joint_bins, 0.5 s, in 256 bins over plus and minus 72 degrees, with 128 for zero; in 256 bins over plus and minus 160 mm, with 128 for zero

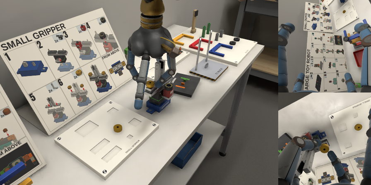R joints 34 77 -87 97 77 -94 36, 699 -103 976, 0 1 -100, 90 44 1, 31, tips 0 -26 179, 137 0 165, 0 25 179, -138 0 164. L joints 80 55 -50 98 102 -89 33, 659 499 1186, 51 -70 -50, -86 -48 -19, 195, tips 0 110 179, 110 0 179, 0 -110 179, -110 0 179. Torso joints 355. Camera 296 391 1387, 55 -60 -58, -75 -67 -1

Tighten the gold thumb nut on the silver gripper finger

128 130 127 128 129 129 107 8 128 136 127 127 128 129 127 120 126 128 128 127 128 128 128 128 128 128 128 255 128 128 128 128 128 128 128 128 128 128 128 128 128
